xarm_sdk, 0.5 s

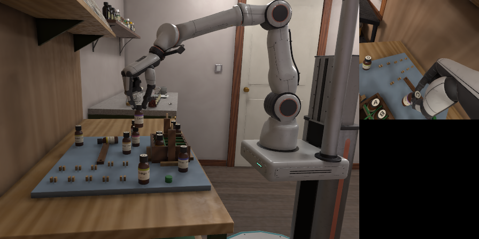R 650 38 217, 3 -1 -100, 92 39 2, 8, tips 21 44 176, 23 84 178, 10 64 89, -14 61 80, -31 60 72. Base. Camera 626 1004 365, -13 -97 -21, -99 13 2
arm.set_servo_cartesian([649.9, 38.2, 217.4, 178.8, 0.9, 113.2])
arm.set_gripper_position(51)
arm.move_thumb(21.5, 44.2, 176.1)
arm.move_index(23.1, 83.5, 177.9)
arm.move_middle(9.6, 63.9, 89.0)
arm.move_ring(-14.2, 60.8, 79.9)
arm.move_little(-31.2, 59.6, 72.4)
base.move(0.0, 0.0, 0.0)

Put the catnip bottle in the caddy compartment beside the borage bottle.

arm.set_servo_cartesian([574.8, 21.6, 177.2, 180.2, 0.0, 120.0])
arm.set_gripper_position(0)
arm.move_thumb(23.4, 61.3, 171.3)
arm.move_index(25.4, 67.5, 172.6)
arm.move_middle(9.6, 64.0, 88.7)
arm.move_ring(-14.3, 61.4, 79.5)
arm.move_little(-30.8, 59.7, 72.5)
base.move(-0.1, 0.1, 0.0)
